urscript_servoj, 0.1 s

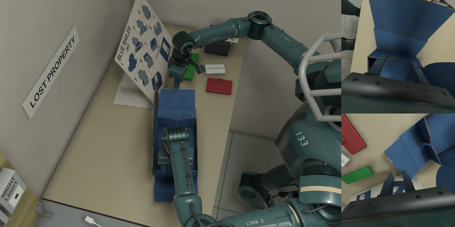R joints 90 45 -85 87 -93 93 -130, 530 -249 131, 6 -1 -100, 15 99 0, 24. L joints 91 30 -96 99 90 -84 -9, 457 94 82, 1 -1 -100, 98 22 1, 65. Torso joints 337. Base. Camera 332 637 1150, 15 -58 -80, -97 -25 0
servoj([1.5670, 0.7819, -1.4834, 1.5200, -1.6247, 1.6169, -2.2605]) # right
rq_move(199) # right
servoj([1.5895, 0.5255, -1.6669, 1.7247, 1.5681, -1.4701, -0.1502]) # left
rq_move(103) # left
set_torso([0.337])
set_base([0.000, 0.000, 0.0000])

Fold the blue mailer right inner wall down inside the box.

servoj([1.5587, 0.8099, -1.4799, 1.4992, -1.6403, 1.5835, -2.4664]) # right
servoj([1.5763, 0.5222, -1.6760, 1.7162, 1.5640, -1.4626, -0.1574]) # left
